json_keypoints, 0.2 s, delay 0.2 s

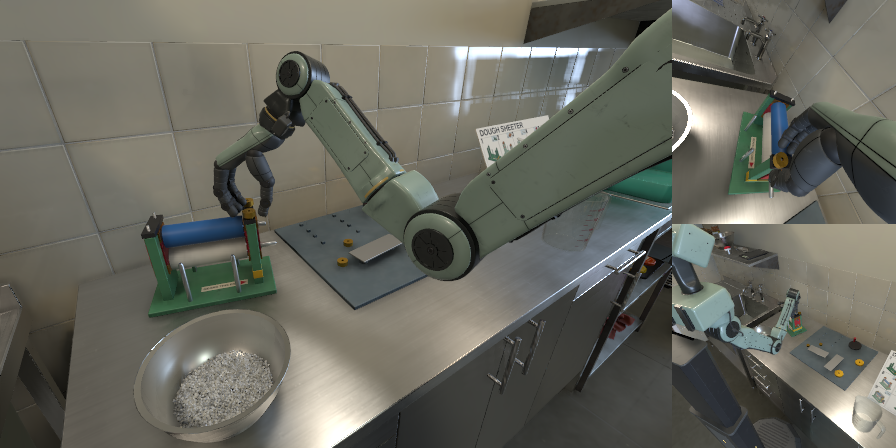R 708 19 193, 0 -1 -100, 88 47 0, 39, tips 19 27 148, 27 85 150, 6 85 150, -16 85 145. Base. Camera 209 378 448, 55 -71 -45, -79 -61 -2
{"arm": {"points": [708.1, 20.0, 312.6, 682.0, 4.9, 192.8, 734.4, 32.8, 192.6], "thumb": [19.5, 26.8, 148.3], "index": [27.0, 85.0, 150.1], "middle": [5.6, 85.5, 149.7], "ring": [-16.0, 84.6, 145.4]}, "base": [0.0, 0.0, 0.000]}

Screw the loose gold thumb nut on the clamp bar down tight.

{"arm": {"points": [708.5, 17.4, 311.8, 691.2, -6.1, 191.8, 726.0, 41.6, 191.9], "thumb": [18.8, 26.8, 148.6], "index": [27.1, 84.5, 150.1], "middle": [5.6, 85.6, 149.7], "ring": [-15.9, 85.8, 145.4]}, "base": [0.2, 0.0, 0.000]}
